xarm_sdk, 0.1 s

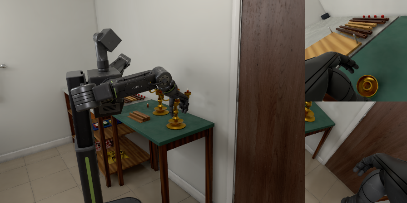R 303 -453 333, 0 0 -100, 94 34 0, 55, tips 13 5 105, 20 73 106, 5 73 105, -8 34 55, -17 33 50. L 193 633 61, 34 -3 -94, -9 -100 0, 63, tips 13 -1 105, 20 -78 106, 5 -77 106, -8 -34 56, -18 -33 50. Base. Camera -82 -1378 695, 27 92 -29, 95 -30 -6
right.set_servo_cartesian([303.4, -452.9, 332.7, -179.9, -0.1, 110.1])
right.set_gripper_position(581)
right.move_thumb(12.8, 5.4, 104.7)
right.move_index(20.1, 73.1, 105.5)
right.move_middle(5.2, 73.0, 105.5)
right.move_ring(-7.9, 33.6, 55.4)
right.move_little(-17.5, 32.6, 49.8)
left.set_servo_cartesian([192.7, 633.0, 60.6, -179.8, -20.1, -5.0])
left.set_gripper_position(669)
left.move_thumb(12.9, -1.3, 104.7)
left.move_index(20.1, -77.8, 105.8)
left.move_middle(5.1, -77.0, 105.6)
left.move_ring(-8.1, -33.8, 55.6)
left.move_little(-18.2, -32.9, 49.9)
base.move(0.0, 0.0, 0.0)

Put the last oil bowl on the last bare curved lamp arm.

right.set_servo_cartesian([303.6, -452.7, 332.8, -179.9, -0.1, 110.1])
right.move_thumb(12.9, 4.9, 104.7)
right.move_index(20.0, 73.3, 105.5)
right.move_middle(5.2, 73.6, 105.4)
right.move_ring(-8.0, 33.7, 55.6)
right.move_little(-17.2, 32.5, 49.8)
left.set_servo_cartesian([201.2, 633.0, 37.7, -179.8, -20.1, -5.0])
left.set_gripper_position(599)
left.move_thumb(12.9, -5.2, 104.7)
left.move_index(20.1, -74.9, 105.8)
left.move_middle(5.1, -72.1, 105.6)
left.move_ring(-8.1, -33.8, 55.1)
left.move_little(-18.1, -32.9, 50.0)
base.move(-0.1, 0.2, 0.0)
